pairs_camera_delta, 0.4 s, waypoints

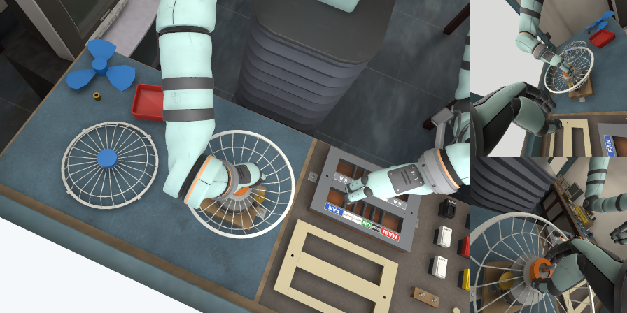R 8 55 649, -11 36 93, 94 -26 22, 35, tips 16 16 104, 20 63 105, 5 63 105. L 217 63 555, -11 36 92, 96 -20 20, 21, tips 12 -23 104, 20 -56 106, 5 -56 105. Base. Camera 756, 11 -36 -93

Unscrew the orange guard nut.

R: position x=+1 y=+0 z=+0 rotation rx=+0.0 ry=+0.0 rz=+0.2 grip=+6 thumb thumb_x=+0 thumb_y=-4 thumb_z=+0 index index_x=+0 index_y=+4 index_z=+0 middle middle_x=-1 middle_y=+4 middle_z=+0 | L: position x=+0 y=+0 z=+0 grip=+1 thumb thumb_x=+0 thumb_y=+0 thumb_z=+0 index index_x=+0 index_y=+0 index_z=+0 middle middle_x=+0 middle_y=+0 middle_z=+0 | base forward=+0 left=+0 turn_left=+0.0
